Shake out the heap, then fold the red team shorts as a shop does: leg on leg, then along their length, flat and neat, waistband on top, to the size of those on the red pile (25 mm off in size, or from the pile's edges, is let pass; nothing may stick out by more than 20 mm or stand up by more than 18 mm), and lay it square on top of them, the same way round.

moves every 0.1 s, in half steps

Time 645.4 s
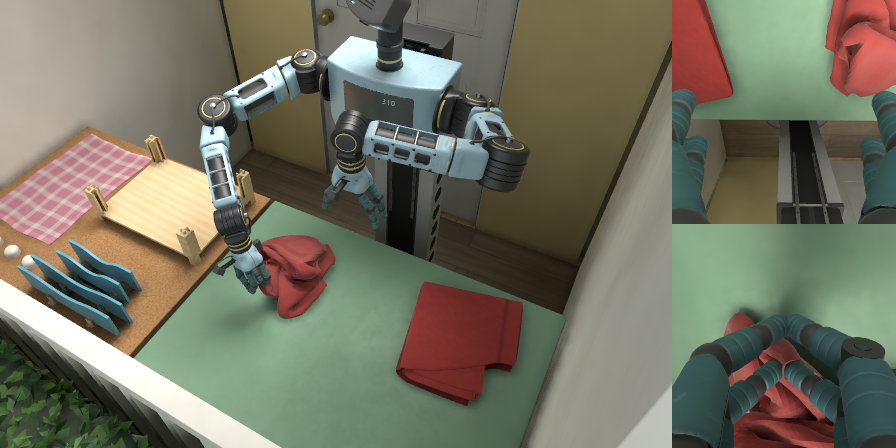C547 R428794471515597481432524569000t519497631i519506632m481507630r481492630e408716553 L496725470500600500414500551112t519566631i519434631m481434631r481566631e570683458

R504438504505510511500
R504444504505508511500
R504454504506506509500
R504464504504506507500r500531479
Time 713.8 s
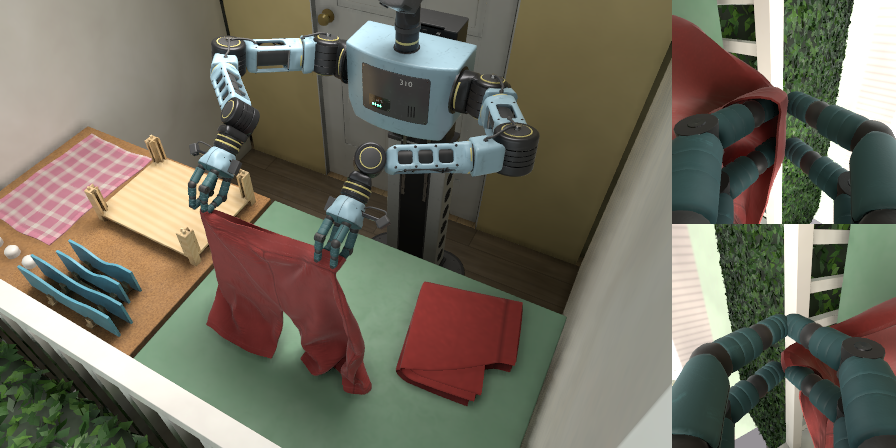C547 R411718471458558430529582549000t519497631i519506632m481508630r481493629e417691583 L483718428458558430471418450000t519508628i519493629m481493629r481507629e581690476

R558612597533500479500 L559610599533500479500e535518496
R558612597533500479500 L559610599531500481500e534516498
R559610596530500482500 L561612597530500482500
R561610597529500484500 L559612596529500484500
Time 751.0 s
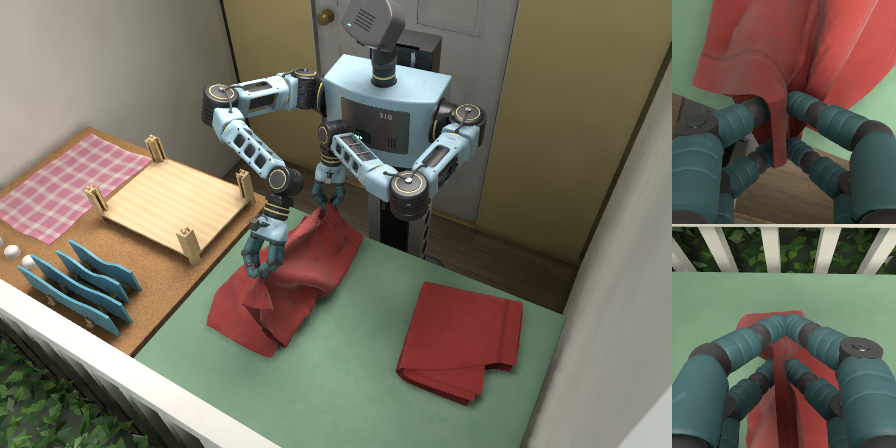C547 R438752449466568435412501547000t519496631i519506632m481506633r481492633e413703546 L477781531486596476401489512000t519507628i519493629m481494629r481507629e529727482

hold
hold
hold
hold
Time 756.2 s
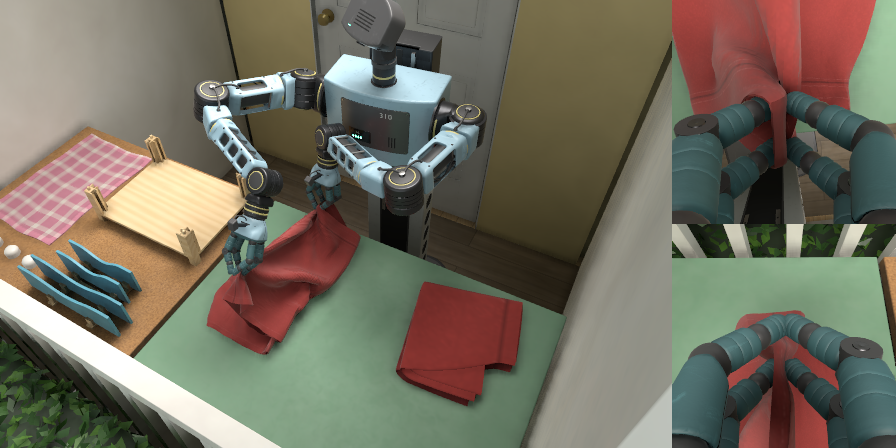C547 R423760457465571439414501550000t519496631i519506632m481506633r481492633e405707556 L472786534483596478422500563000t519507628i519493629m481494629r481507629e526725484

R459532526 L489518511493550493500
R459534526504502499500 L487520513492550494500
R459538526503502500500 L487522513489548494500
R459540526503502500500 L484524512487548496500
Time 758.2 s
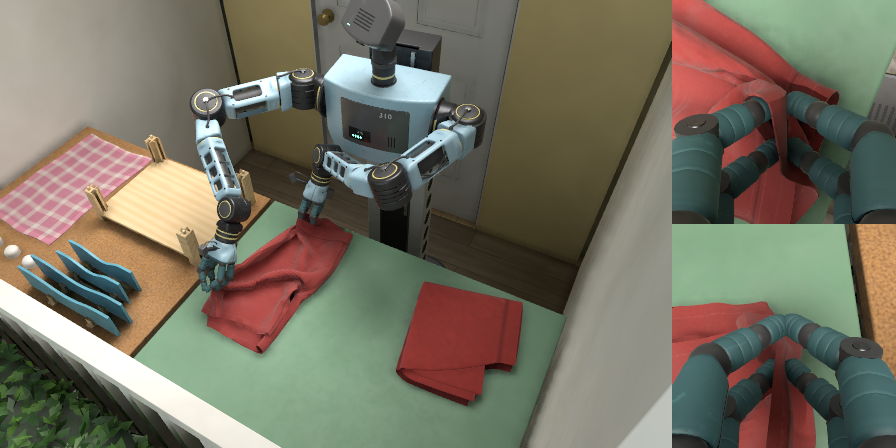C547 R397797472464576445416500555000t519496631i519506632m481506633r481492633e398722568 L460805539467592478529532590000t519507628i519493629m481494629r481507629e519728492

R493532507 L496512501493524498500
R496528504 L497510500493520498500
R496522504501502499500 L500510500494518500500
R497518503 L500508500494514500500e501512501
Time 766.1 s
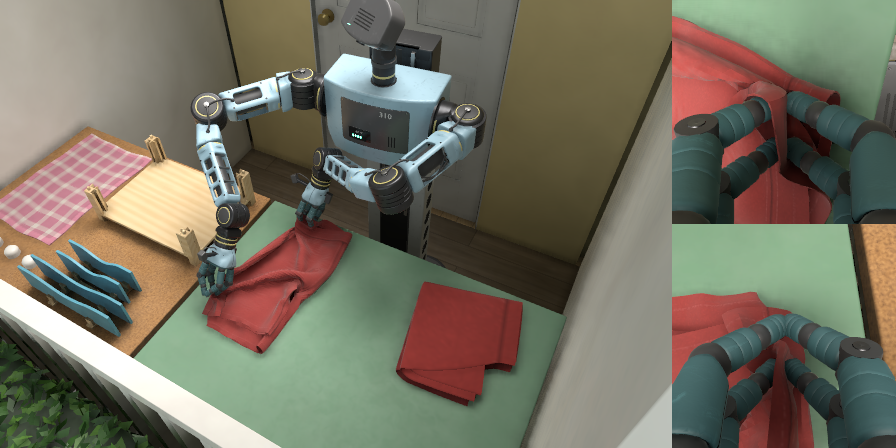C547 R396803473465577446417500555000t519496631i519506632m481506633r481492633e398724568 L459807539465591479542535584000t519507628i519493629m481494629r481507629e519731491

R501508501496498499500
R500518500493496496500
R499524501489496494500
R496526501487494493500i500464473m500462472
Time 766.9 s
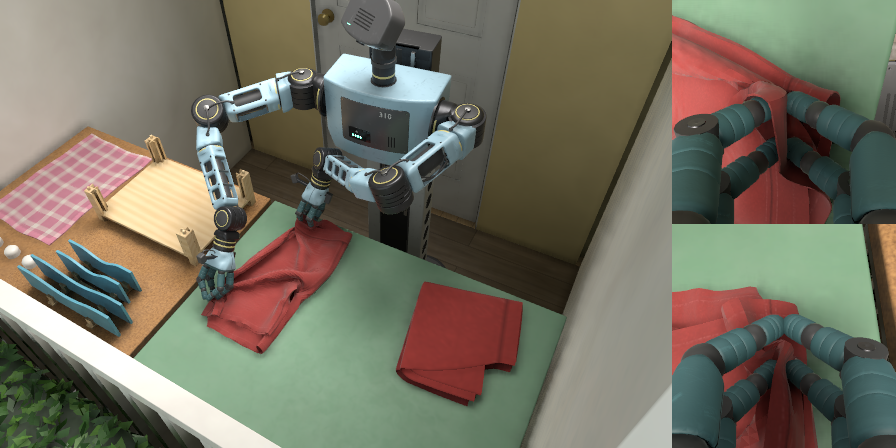C547 R395807472470574440415507552000t519492631i519507631m481508631r481491631e398727570 L459807539465591479542535584000t519507628i519493629m481494629r481507629e519731491

Rm500505499r500496499
Rr500497500
Rm500501500r500499500
Rt500497500i500504500m500503500r500497500
hold
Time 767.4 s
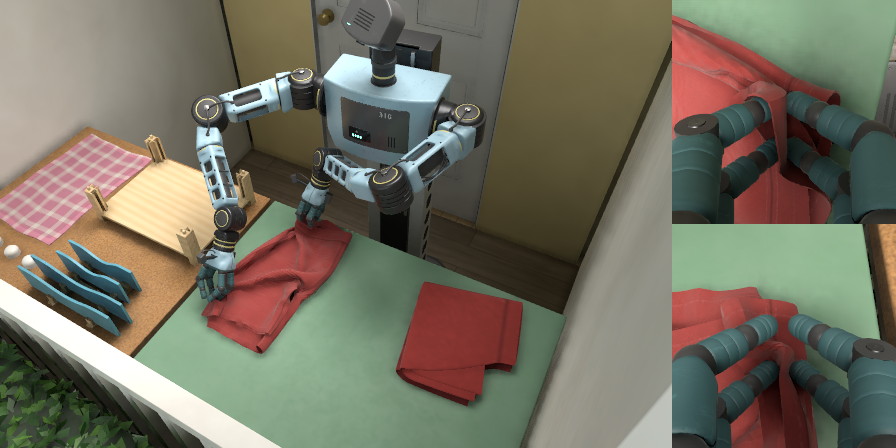C547 R395807472470574440415507552007t519488631i519511631m481512631r481488630e398727570 L459807539465591479542535584000t519507628i519493629m481494629r481507629e519731491

Rt500495500i500506500m500505500r500495500
hold
hold
hold
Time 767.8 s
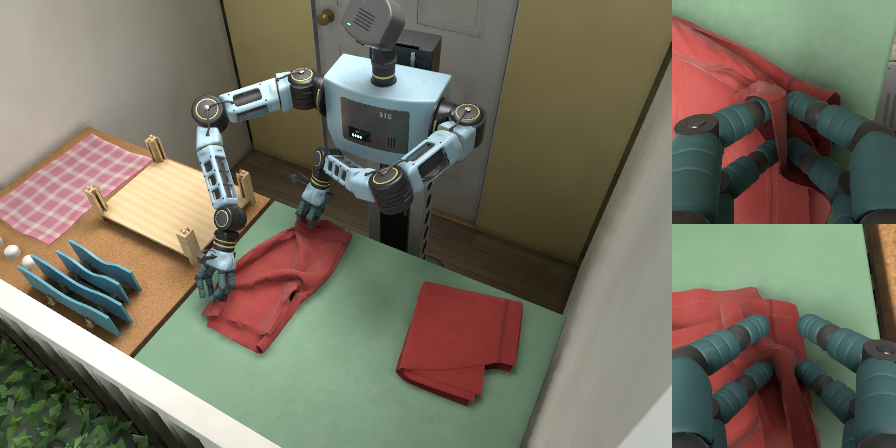C547 R395807472470574440415507552018t519483631i519517631m481517631r481484630e398727570 L459807539465591479542535584000t519507628i519493629m481494629r481507629e519731491

Rt500497500i500503500m500503500r500496500
R503496503
R503494503t500495500i500505500m500506500r500494500
R501488501t500496500
R503482500t500494500i500506500m500506500r500494500
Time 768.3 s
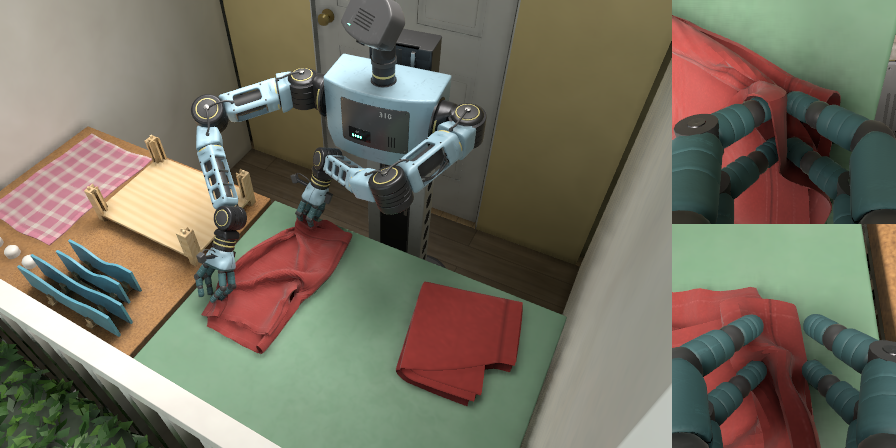C547 R395807473470574440415507552027t519478631i519521631m481522631r481478630e398727570 L459807539465591479542535584000t519507628i519493629m481494629r481507629e519731491

R503470500
R504458501t500494500i500506500m500506500r500494500e497478506
R501442501e494468511
R504428499t500495500i500506500m500506500r500494500
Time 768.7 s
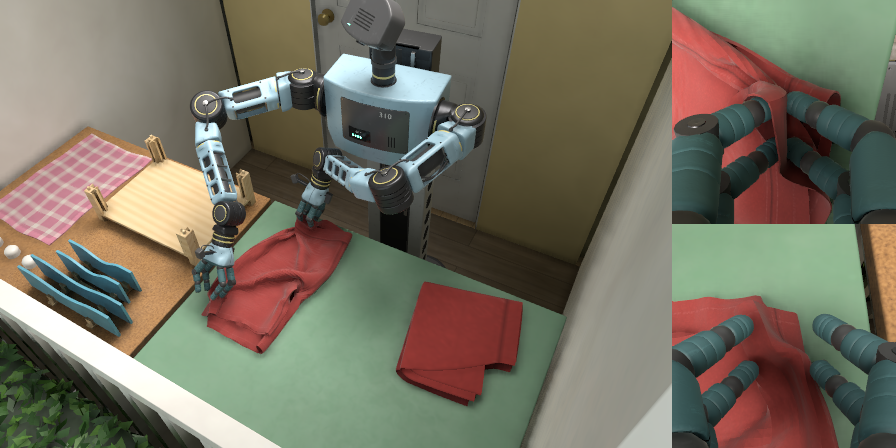C547 R395801473470574440415507552040t519472631i519527631m481528631r481472631e397724571 L459807539465591479542535584000t519507628i519493629m481494629r481507629e519731491

R513414490501500501500t500484500i500517500m500516500r500484500
R523402478503498503500t500474500i500527500m500527500r500473500
R533396468504498504500t500476500i500525500m500525500r500475500
R543392461503496506500
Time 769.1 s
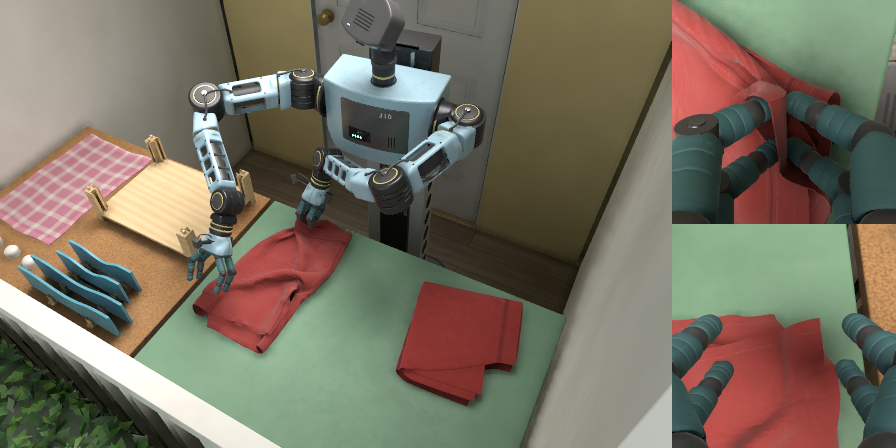C547 R397788470469574441415506552087t519448631i519550632m481551632r481450631e397718572 L459807539465591479542535584000t519507628i519493629m481494629r481507629e519732491

R550394460504496507500
R553396460504496507500e518454461
R559400460503496506500e522452457
R564402460501496504500
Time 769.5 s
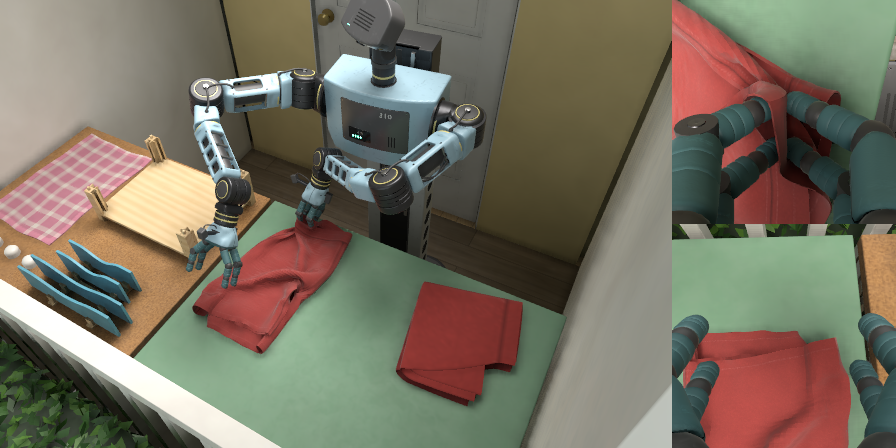C547 R405772464468574441414502550099t519442631i519557631m481558631r481443631e400712566 L459807539465591479542535584000t519507628i519493629m481494629r481507629e519732491

R568410464
R571416467500498503500
R573424472501498501500
R568434476501496501500
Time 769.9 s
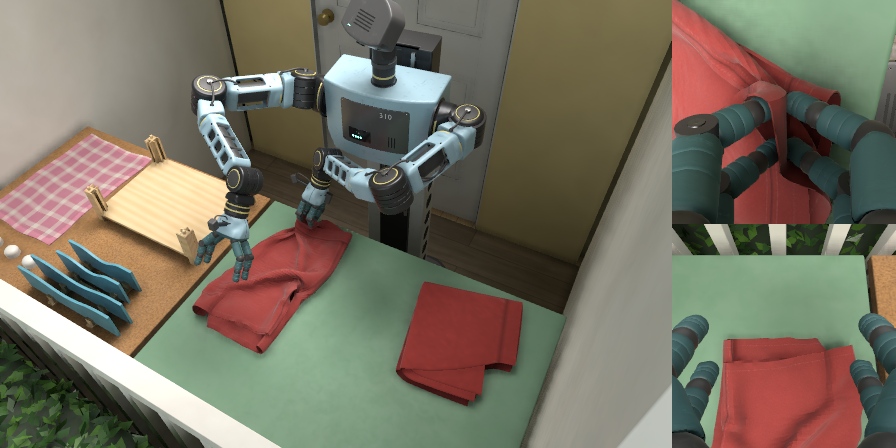C547 R415758458468574441413501549099t519442631i519557631m481558631r481443631e404705560 L459807539465591479542535584000t519507628i519493629m481494629r481507629e519732491

R560446481
R548460487501498501500
R531474492
R518486496
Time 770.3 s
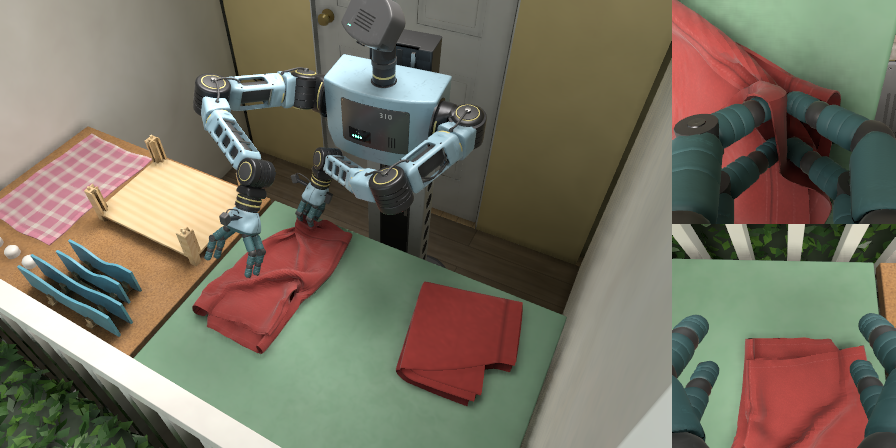C547 R423751455468574442412500548099t519442631i519557631m481558631r481443631e407702556 L459807539465591479542535584000t519507628i519493629m481494629r481507629e519732491

hold
hold
hold
R507514496t500506500i500495500m500494500r500507500
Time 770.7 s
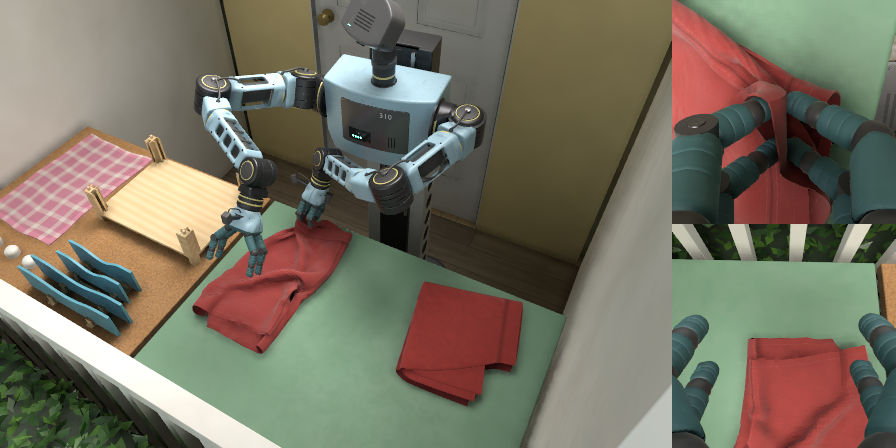C547 R424751455468575442412500548099t519443631i519557631m481557631r481443631e407702555 L459807539465591479542535584000t519507628i519493629m481494629r481507629e519732491

R511532492t500512500i500489500m500488500r500513500
R520560483t500512500i500489500m500488500r500513500
R526580478t500511500i500489500m500488500r500512500e516526462
R530596474501500499500t500511500i500489500m500488500r500512500
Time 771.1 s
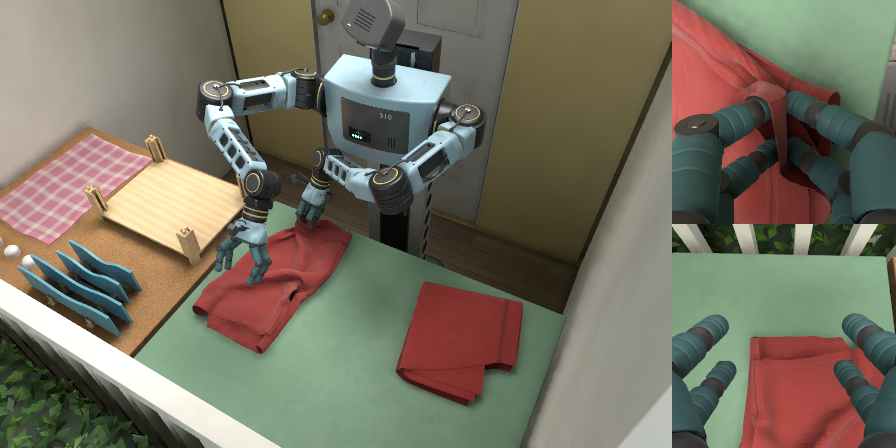C547 R426760452468575442412500548071t519457631i519545631m481544631r481457631e408704552 L459807539465591479542535584000t519507628i519493629m481494629r481507629e519732491

R533602474t500511500i500489500m500488500r500512500
R534604472t500510500i500489500m500489500r500510500
R534606472501498499500t500505500i500495500m500495500r500505500
R533604471t500503500i500495500m500496500r500504500
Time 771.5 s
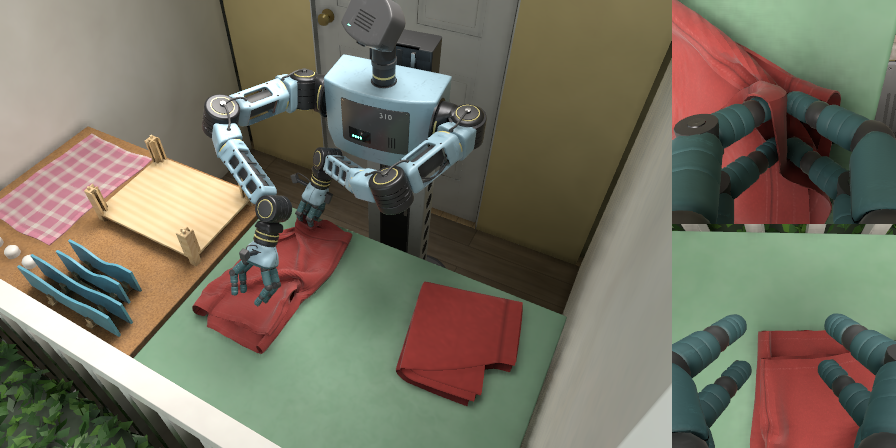C547 R431776448468576443412500548051t519468631i519535631m481533631r481468631e412711544 L459807539465591479542535584000t519507628i519493629m481494629r481507629e519732491

R532602472501500499500t500502499i500497499m500496499r500503499
R527588476t500506499i500491499m500491499r500509499
R523570483t500502500i500497500m500497500r500502500
R516542490t500499500m500501500r500498500
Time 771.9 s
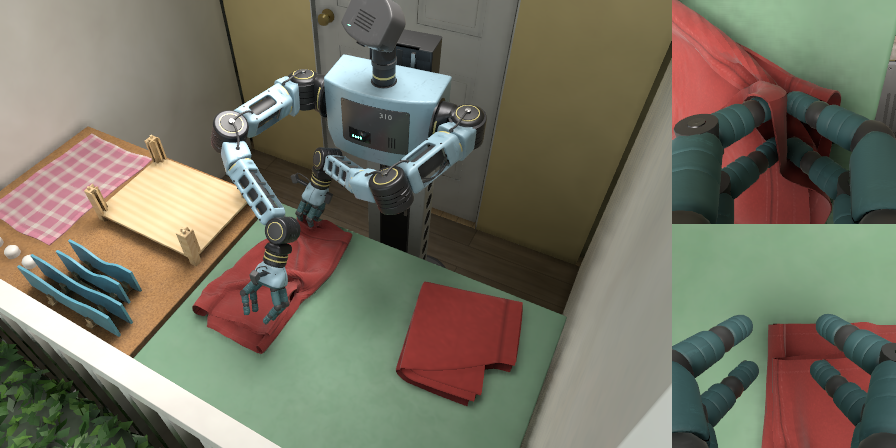C547 R435790444469576443412500548041t519472631i519529631m481528631r481473631e417719538 L459807539465591479542535584000t519507628i519493629m481494629r481507629e519732491

R510520496500498500500i500502500
hold
hold
R503500500500500500500
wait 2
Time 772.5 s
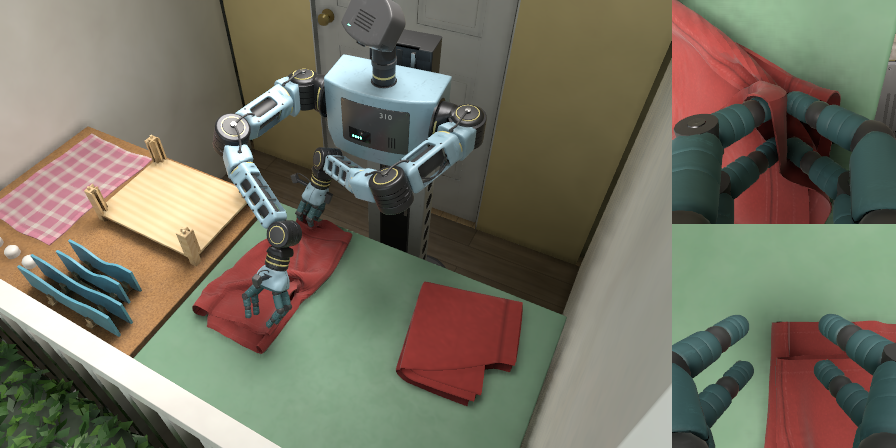C547 R436792443469576443412500548045t519469631i519531631m481530631r481469630e418721537 L459807539465591479542535584000t519507628i519493629m481494629r481507629e519732491

R503512503500502500500t500504500i500495500m500495500r500504500
R501528504
R503544506500504500500t500504500i500495500r500504500
R503552506t500503500i500497500m500497500r500504500e514524486
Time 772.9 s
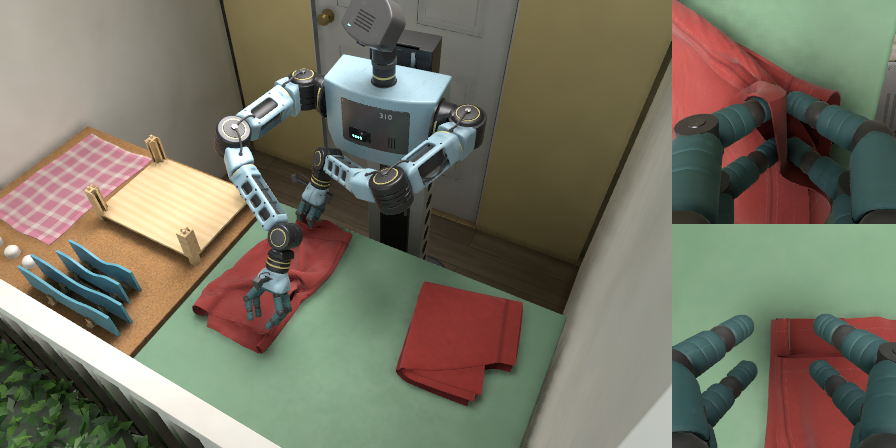C547 R436795444469576444413500548037t519473631i519527631m481526631r481472631e419723536 L459807539465591479542535584000t519507628i519493629m481494629r481507629e519732491

R503554506500504500500t500504499i500493499m500494499r500506499
R504554507500504500500t500501500i500499500m500499500r500502500
R503548506t500504500i500493499m500493499r500506499
R503540506500504500500t500500501i500502501m500502501r500499501
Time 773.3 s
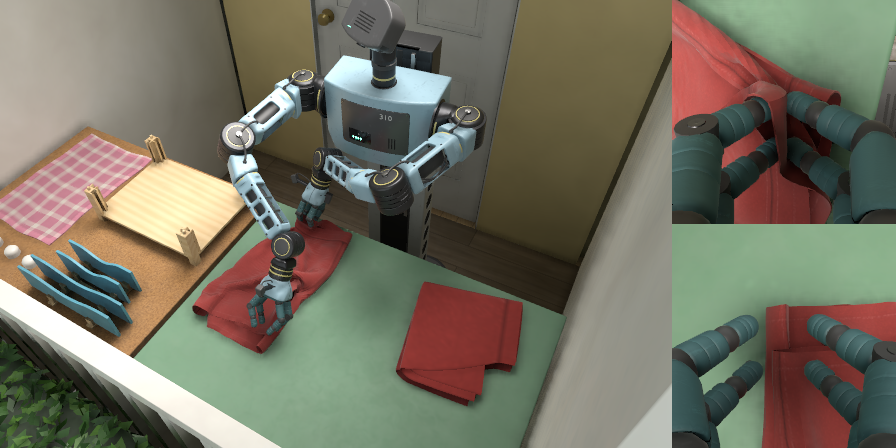C547 R436804444468576444414500550030t519476630i519522631m481522630r481477630e421726535 L459807539465591479542535584000t519507628i519493629m481494629r481507629e519732491

R504526504
R503514503
Rt500499500i500502500
hold
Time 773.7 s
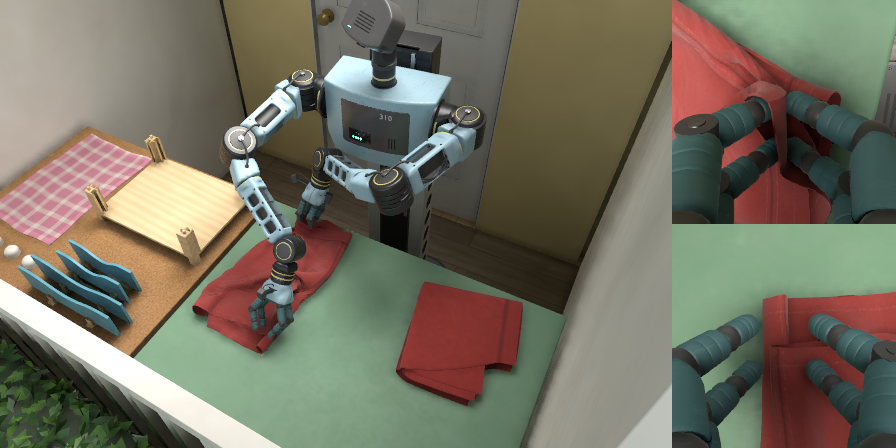C547 R436807445467577445414500551032t519476631i519524631m481524631r481476631e422728534 L459807539465591479542535584000t519507628i519493629m481494629r481507629e519732491

hold
Rt500502499i500496499m500496499r500503499
Rt500507498i500489497m500490497r500510497
Rt500502500i500496499m500496499r500504499
Rt500506499i500491498m500490498r500509498
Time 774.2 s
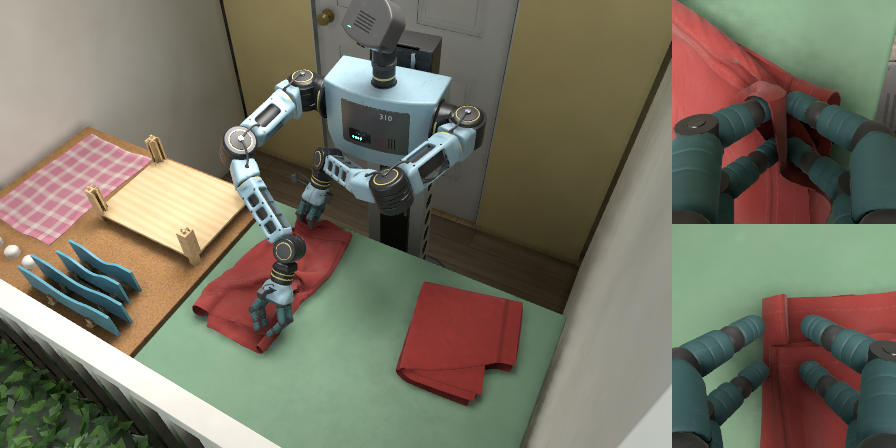C547 R436807445467577445414500551022t519480630i519518630m481518630r481481629e422729534 L459807539465591479542535584000t519507628i519493629m481494629r481507629e519732491

Rt500500501i500500501m500499501r500500501
Rt500507498i500490497m500490497r500510497
Rt500501500i500499500m500499500r500500501
Rt500506499i500492498m500492498r500508498
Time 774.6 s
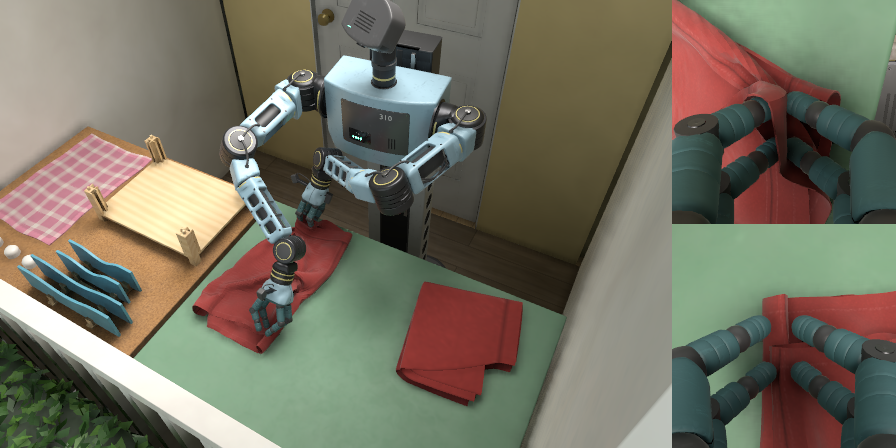C547 R436807445467577445414500551012t519484629i519512629m481512629r481487629e422729534 L459807539465591479542535584000t519507628i519493629m481494629r481507629e519732491

Rt500498502i500502502m500502502r500498502
Rt500504499i500494498m500494498r500507498
Rt500500501i500501501m500501501r500499501
Rt500499501i500505502m500505502r500496502
Rt500499501i500503502m500503502r500498502
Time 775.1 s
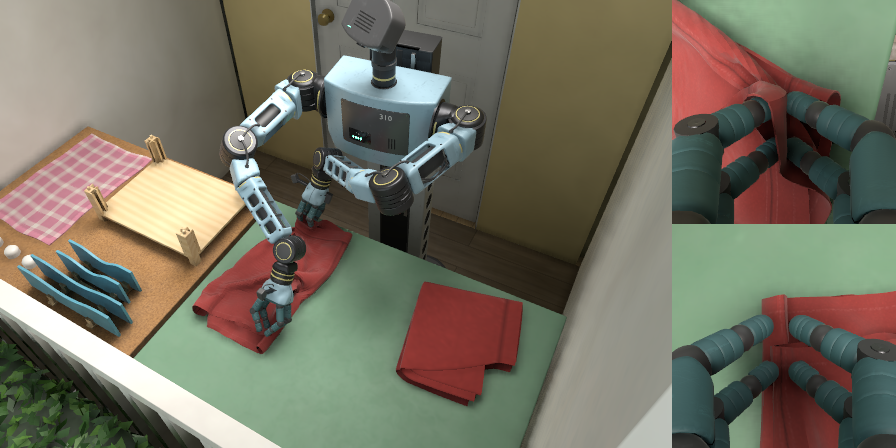C547 R436807445467577445414500551011t519485631i519513630m481512630r481487630e422729534 L459807539465591479542535584000t519507628i519493629m481494629r481507629e519732491

Rt500505498i500493498m500493498r500507498
Rt500502499i500498499m500498499r500502499
Rt500507498i500491497m500491497r500509497
Rt500499501i500501501m500501501r500500501
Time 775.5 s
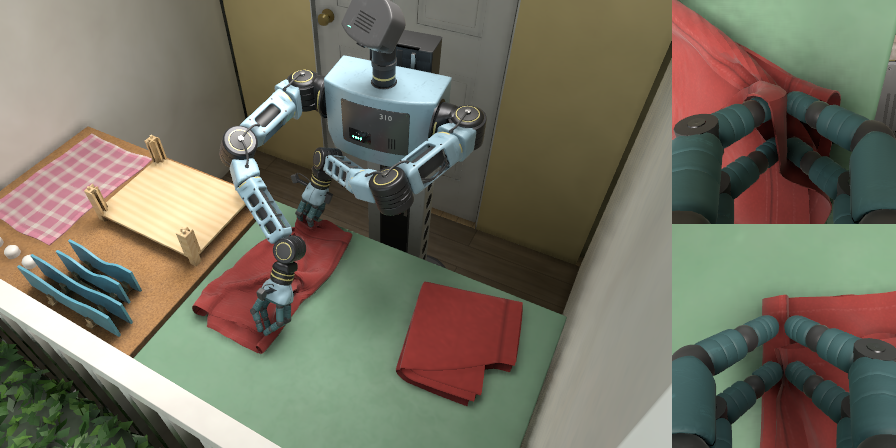C547 R436807445467577445414500551000t519490629i519507628m481508629r481492629e422729534 L459807539465591479542535584000t519507628i519493629m481494629r481507629e519732491

Rt500503499i500495498m500494498r500506498
Rt500498501i500502502m500500501r500499501
Rt500505498i500493497m500491496r500509496
Rt500498501i500502501m500499500r500501500
Rt500505498i500493497m500490496r500510496
Rt500498501i500502501m500499500r500501500
Rt500504499i500494498m500491496r500509496
Rt500509496i500486493m500483491r500517491
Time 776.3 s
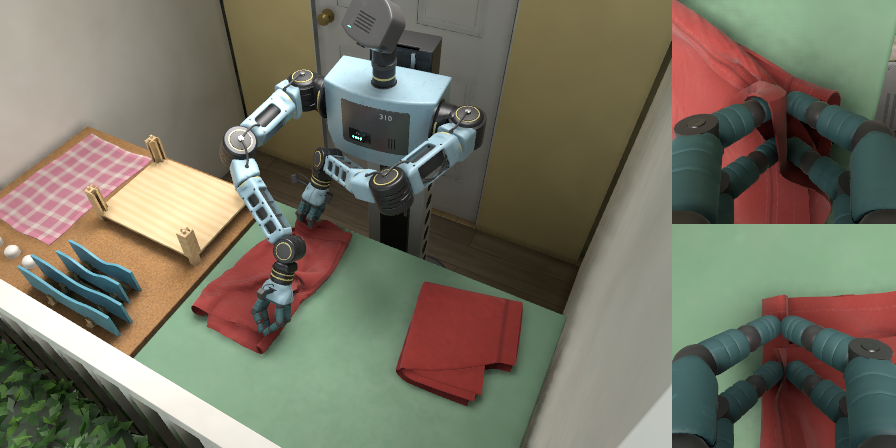C547 R436807445467577445414500551000t519491629i519505628m481508630r481492630e422729534 L459807539465591479542535584000t519507628i519493629m481494629r481507629e519732491

Rt500511495i500485492m500481490r500519490
Rt500498501i500503502m500499500r500501500
Rt500502499i500497499m500492497r500508497
Rt500501502i500501503m500503501r500497501
Ri500500502r500497501
Rt500502501i500499502
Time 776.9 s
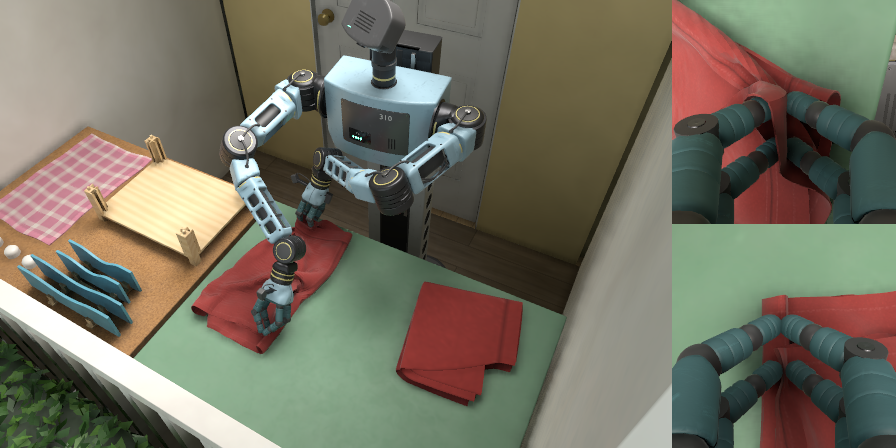C547 R436807445467577445414500551000t519491631i519506631m481509630r481491630e422729534 L459807539465591479542535584000t519507628i519493629m481494629r481507629e519732491

Rt500505500i500496501
Rt500506500i500495500
Rt500507499i500495499
Rt500506498i500492497m500496499r500504499
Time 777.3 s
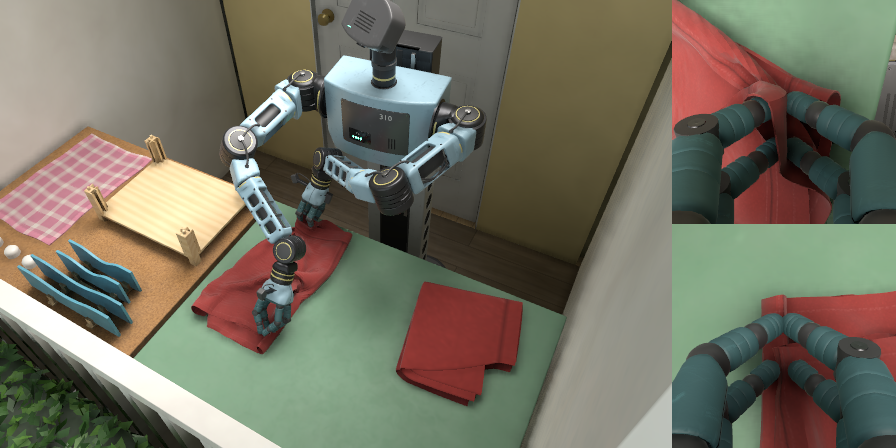C547 R436807445467577445414500551000t519494633i519506633m481511631r481489631e422729534 L459807539465591479542535584000t519507628i519493629m481494629r481507629e519732491

Rt500514492i500479488m500483492r500517492
Rt500522487i500467478m500472484r500528484
Rt500525483i500462471m500468478r500532478
hold
Rt500524484
Rt500524485
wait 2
R503490500
